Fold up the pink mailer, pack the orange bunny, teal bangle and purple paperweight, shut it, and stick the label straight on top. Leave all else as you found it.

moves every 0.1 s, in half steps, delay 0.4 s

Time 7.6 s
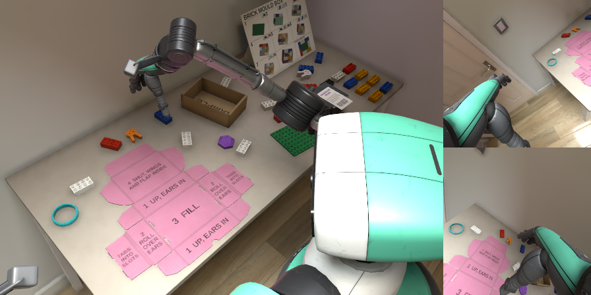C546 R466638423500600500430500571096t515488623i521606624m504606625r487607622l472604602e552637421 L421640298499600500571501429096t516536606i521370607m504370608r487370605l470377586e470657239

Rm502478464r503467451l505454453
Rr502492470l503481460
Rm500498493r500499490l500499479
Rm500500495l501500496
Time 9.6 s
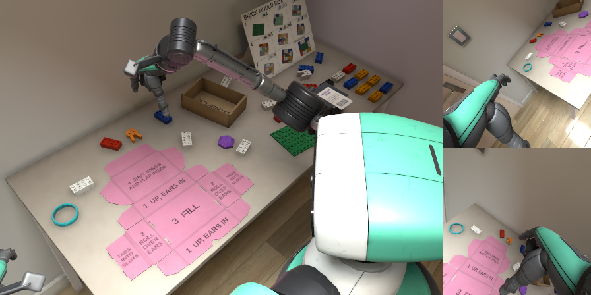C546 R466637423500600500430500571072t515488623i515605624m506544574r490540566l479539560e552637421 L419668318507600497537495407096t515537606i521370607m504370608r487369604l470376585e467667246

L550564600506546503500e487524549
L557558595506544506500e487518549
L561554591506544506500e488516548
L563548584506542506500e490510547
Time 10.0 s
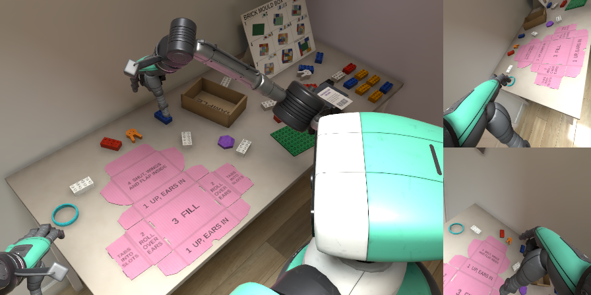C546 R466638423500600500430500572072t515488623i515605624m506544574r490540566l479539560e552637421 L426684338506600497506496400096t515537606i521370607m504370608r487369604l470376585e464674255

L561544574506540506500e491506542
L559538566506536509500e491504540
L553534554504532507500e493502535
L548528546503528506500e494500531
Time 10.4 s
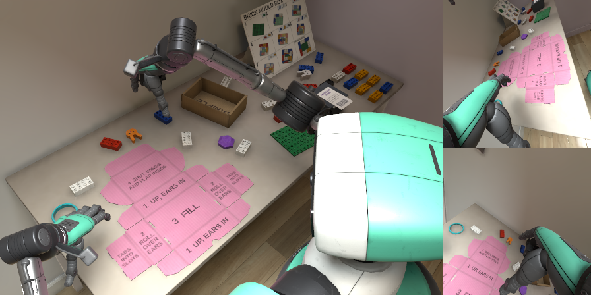C546 R466638423500600500430500572072t515488623i515605624m506544574r490540566l479539560e552637421 L437696358502600498473499404096t515537606i521370607m504370608r487369604l470376585e461678266

L539520534503522506500e496498524
L531516526504518504500e497500517
L521510516503512503500e497500511
L511506509501506501500e499500507
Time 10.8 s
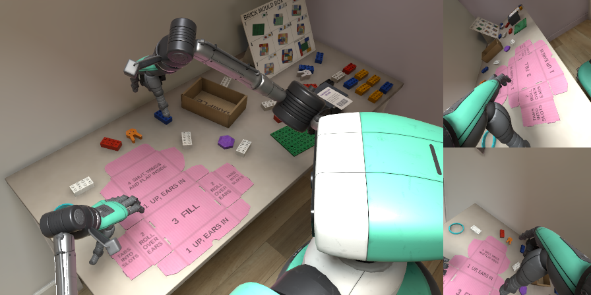C546 R466638423500600500430500572072t515488623i515605624m506544574r490540566l479539560e552637421 L449704371496600500449499414096t515537606i521370607m504370608r487369604l470376585e459679275

L506502503
hold
hold
hold
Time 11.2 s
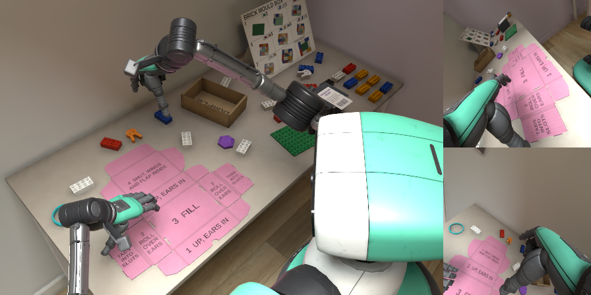C546 R466638423500600500430500572072t515488623i515605624m506544574r490540566l479539560e552637421 L455708377493600502439498421096t515537606i521370607m504370608r487369604l470376585e458678279

R521522499501488501500t500503501i500498501e528514526 L518498519t500497503i500503502m500502502r500502502l500501501
R540544498503474503500i500495502e557534547 L538500539t500496503i500502501m500501500r500505505l501503503
R552556499501470504500t500504501e569552550 L550508549t500498502i500502502m500502502r500502502
R552556499501470504500t500504501 L550520549t500497504i500503504m500505505r500505504l501503503
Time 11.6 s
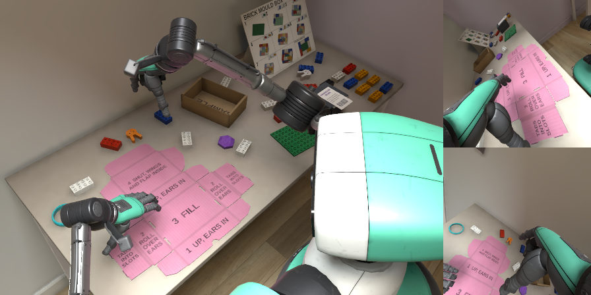C546 R466637423500600500430500571072t515488623i515605624m506544574r490540566l479539560e552637421 L455708377493600503439498421096t515537606i521370607m504370608r487369604l470376585e458678279

R550556496503468503500t500518503i500484503m500500498r500500498l500500498 L548538546t500497503m500504504r500504503
R547556493501468501500t500505500i500496500m501500500r500500499l501500500 L545552543t500497503i500505504m500505504r500505504l500502502
R548558495500470503500t500503499i500498499 L545566543t500496503i500507505m500506504r500504504
R550560496500470503500t500497498i500503498m500500501r500500501l500500501 L542568540500500500500
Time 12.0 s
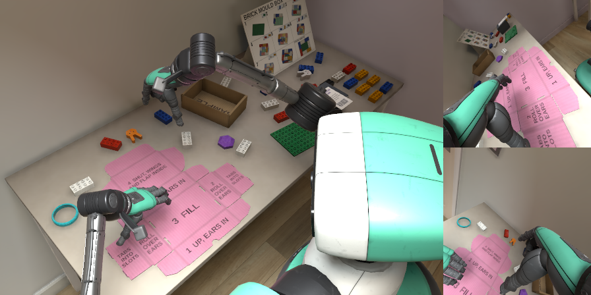C546 R474647422497600501419497559066t515491624i516601625m506544574r490540566l479539560e562643428 L463709385493600503439498421096t516534608i521372609m504371610r487373608l471381590e459680285

R550562496500468503500t500501499i500499499 L527544524t500497502i500503502
R548562498501468504500t500509501i500492501m500500499r500500499l500500499 L510514507t500497502m500501501
R547564496501470504500t500503500i500498500m500499500r500499500l501500500 Li500503501m500501500r500501500
R548566495500470503500t500504498i500495496r500499500 Lt499500500i501500500m500499500
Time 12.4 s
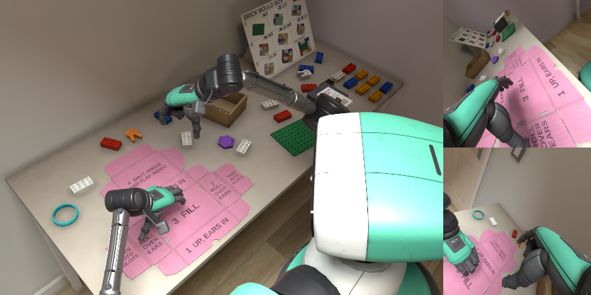C546 R484659421494600502408494539055t515499625i515595626m507544574r490540565l479539559e576655434 L473721394494600503439498421096t516530613i521379614m504378615r487378612l472385594e462686293

R550568496500470503500t499502494m500500501r500500501 L500500500t499500500i500499500
R548572498499470504500t500506498i500496500e586518491 Lm500499500
R548574498499470504500t500516499i500486501m500500498r500501498l500500498
R550574496499468504500t500500498i499496492m499500500r500501500l499500500
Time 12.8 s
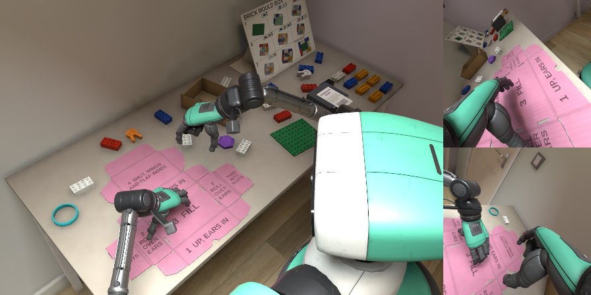C546 R494673421491600502402491517048t516504625i516590626m506543574r490540566l479539559e593665436 L475725396493600503439498421096t516526615i521382616m504381617r487380613l472385594e464688296

R548576495499468504500t500499494i500500492m500500501 Li500501500
R547578496499470504500t500497490i500506492m500500501r500500501l500500501
R548580498499470504500i500500493
R548580498500470503500t500503492i500496492
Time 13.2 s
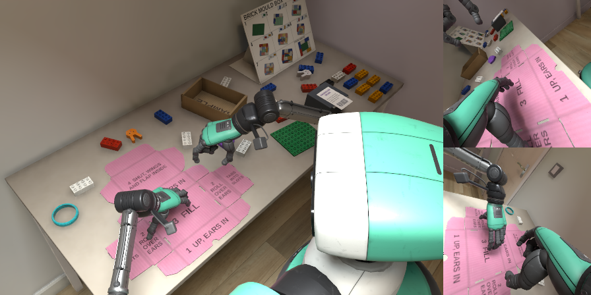C546 R504688420488599499401488494033t515514622i515580624m506543573r490540565l479539559e611670434 L475725396494600503439498421096t515526615i521380616m504380617r488380613l472385594e464688295

R548582498500468503500t501505493i501495493
R548584498497468503500i501496497
R548584498497470503500t501504497i501495499
R544578496499472504500t500504499i500497499
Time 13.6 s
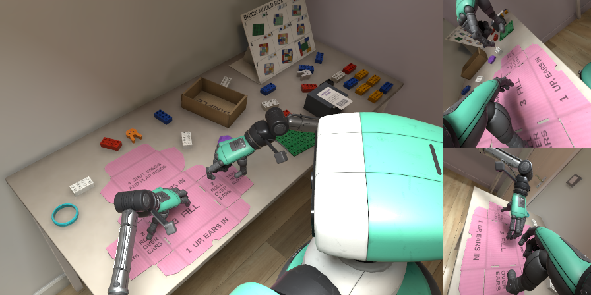C546 R514705419485599496405484472035t515512612i515581613m506543574r490541566l479539560e626670430 L475725396494600503439498421096t515526615i521381616m504380617r488380613l472385594e464688295

R528550497500480503500t500506499i500495498m500500498r500500499l500500499
Rt500501500i500498500m500501500r500499500l501500500
Rt500501500i500497500m500500499
Rt501505499i501494499m500500498r500500498l500500498
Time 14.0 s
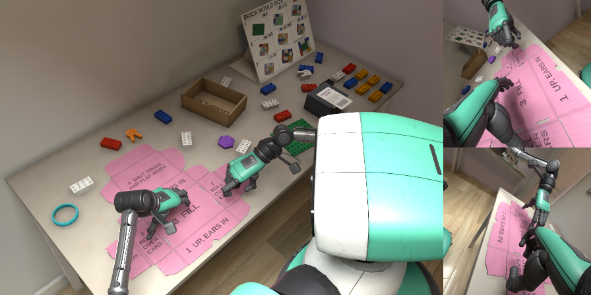C546 R525723419484598491414482453027t516518606i516575608m506543574r490541566l479539560e633671426 L475725396494600503439498421096t515526615i521381616m504380617r488380613l472385594e464688295

Rt500499500i500499500m500500501r500501500l499500500
Rt500499501i499502501l500500501
R503510503t500497501i499504501m500500502r500500501 L504512499t501502498i500498498m500498498r500498498l500497497
R506528509 L513534499
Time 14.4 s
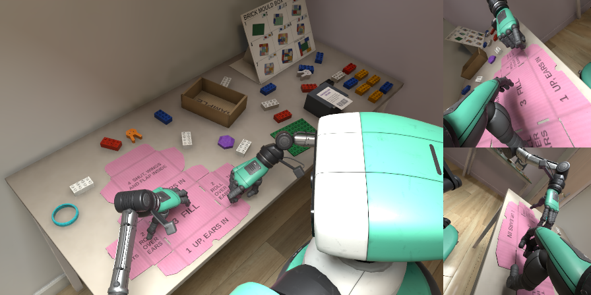C546 R527727418484598490417481447023t516520606i517572607m506544573r490540566l479539559e634672425 L475725396493600503439498421096t515526615i521381616m504380617r488380613l472385594e464688295

R507538510499500501500i500501500 L514546500
R503534503 L508544500i500499500
R499522499 L503530500
R499510499 L500514500
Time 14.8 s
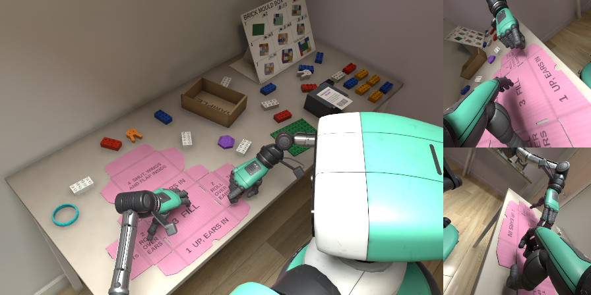C546 R527729419484598490417481447023t516520607i517572607m506544574r490541566l479539560e634672425 L475727396494600503439498421096t515526615i521380615m504379616r487379612l472384593e464688295

Lm500500501
R499508499499500499500
hold
R499508499 Lm500500502
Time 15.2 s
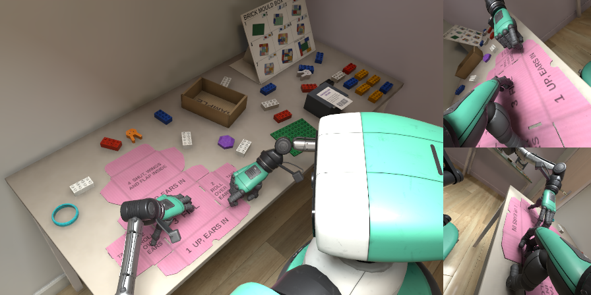C546 R528734420483598490417481447023t516520606i517573607m506544574r490540566l479539560e634674424 L477734396494600504439499421096t514527614i521379614m504378614r487378611l472383592e466691295

R494506494 L499512499t502501500
R487502487 L499520499
R485494487t501500502 L499526499m500500502
R490484493 L499532499t501501499
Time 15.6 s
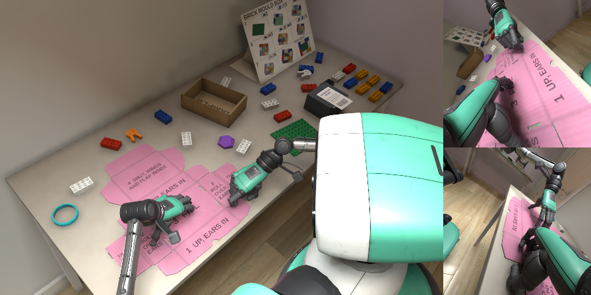C546 R528734420484598490417481447023t516521606i517573607m506544574r490540566l479539560e634674424 L477734396494600505439500421096t514527614i521379614m504378614r487378611l472383592e467691294

R493474496t501500501i500501500 L499536499
R493472496
R489472494t500499499i500502500 Lm499498501
R486474494e496490507 L499534496t500496502i500502501m499499500
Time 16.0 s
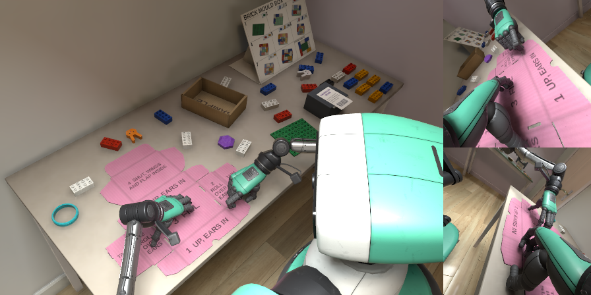C546 R526733418484598490417481447024t516519607i517573607m506544574r490540566l479539560e632675424 L477734396494600506439501421096t515528614i521379614m505378614r487378611l472383592e467692294

R485476493t499498499i499503500 Lt500492505i500505502m499500501
R485480493 Lt500488507i500507503m500503502
R494492500497500503500 Lt500485508i500509504
R513514519494500508500 Lm500504503
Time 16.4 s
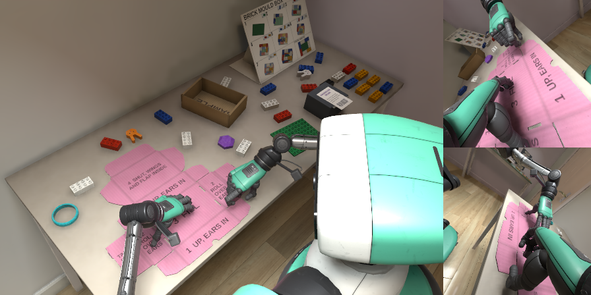C546 R525727416484598490417481447025t517519607i517574607m506544574r490540566l479539560e632674425 L477734397495600507439502421096t515530612i521379614m505379614r487378611l472383592e467692294

R522534529493500513500
R521546524491500514500 Lt501487507i500508504
R506540511491500511500 Lt501488506i500507504
R486520491 Lt501489505m500504502
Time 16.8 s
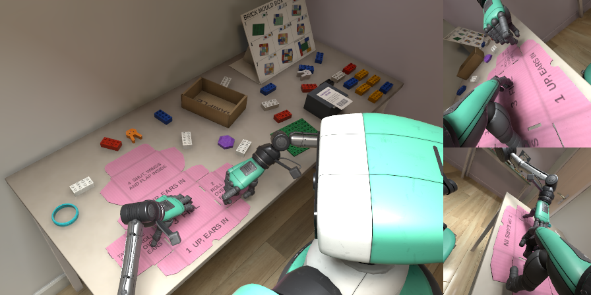C546 R524725416481597488418478448028t516517607i516577607m506544574r490540566l479539560e633673425 L477734397494600506439501421096t515529613i521379614m504377613r487378611l472383592e467691294

R476494479504500501500t500501500i500499500
R476470473513500502500 Lt500490505i500506503
R478458471517498503500 Lt500491505m500504503
R473458467516498504500t500504499i500497499m500500499r500500499l500500499 Lt500493504i500505503
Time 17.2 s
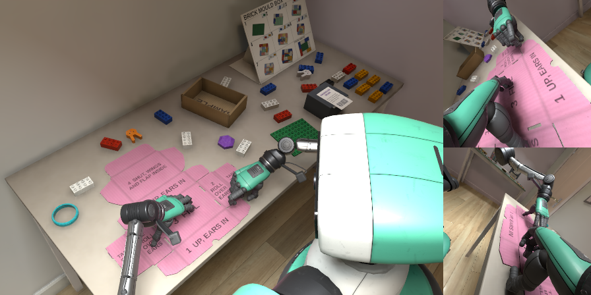C546 R526732417474595483420469449028t516517607i516577607m506544574r490540566l479539560e635675423 L477734397494600506439501421096t515529614i521379614m504377613r487378611l472383592e467691294

R468466464511496506500t500502500i500498500m500499500r499500500 Lm500503503
R462482461507492501500t500503499i500497499m500500499 Li500505502
R459500459506492497500t501507498i501493498m500500498r500500498l500500498 Lt500493504m500503502
R459516461506494492500t501503500i501496500m500501500r500500501l500500501 Lt500494503i500504502
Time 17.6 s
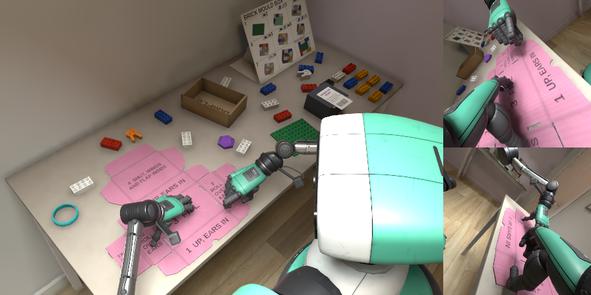C546 R521724411472596493421472445026t516519607i516576607m506544574r490540566l479539560e634674424 L477734396494600506439501421096t515529613i521378614m504376613r487378611l472383592e467691294

R476516479507496487500i500496501m500500501l500500501
R506502506506496486500t501501501 Lt500491505i500505503
R524492524506494486500t500503499i500496499m500500499r500500499l501500499
R527494527504494484500t500499500i500498500m500500501r501500500l501500500
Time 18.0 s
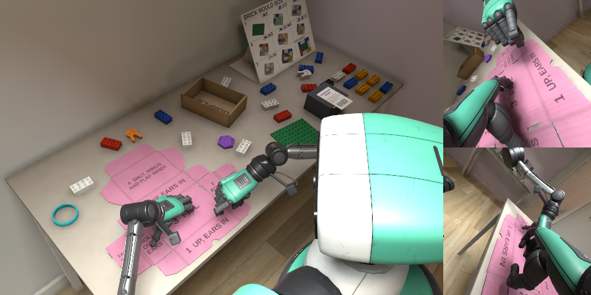C546 R514723403472596496424475440019t516524605i517570606m506544573r490540565l479539558e629677425 L477734397494600506439501421096t515529613i521379614m504377613r487378611l472383592e467691294

R520500523504494484500t500503500i500496500r501500500
R515502519506492486500t500503501i500496501m500500501r500500501
R513504519506490486500 Lt501492504
R514506520504490487500t500503500i500496500
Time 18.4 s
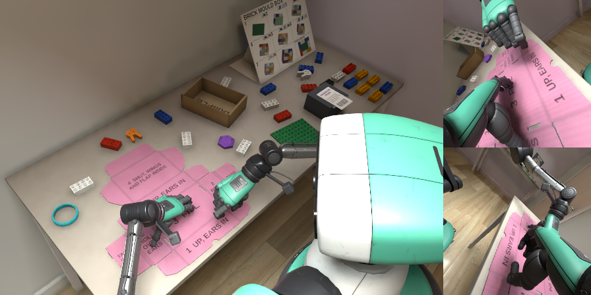C546 R516723404482598500424486437015t517526606i517567607m506544573r490540566l479539559e624679426 L477734396494600506439501421096t515529613i520378614m504376613r487378611l472383592e467691294

R510506516504492490500t500503500
Rt500503500i500498500
R499502504t500503500
Rt501501499i501497499r500500499l500500499
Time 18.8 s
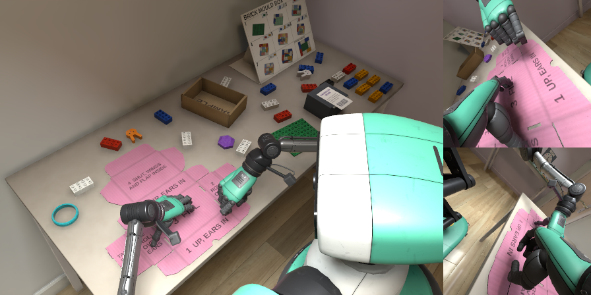C546 R520723407492600504427497432010t517529606i518564608m506544574r490540566l479539560e623677428 L477734396494600506439501421096t515529613i520378614m504376613r487378611l472383592e467691294

Rt501500500i500498500r500500499l499500500
Rt500503500i500495500r500501500l499500500
Ri500496501r500500501l500500501
Rt500504500i501495500l501500500
Rt500503500i501495500
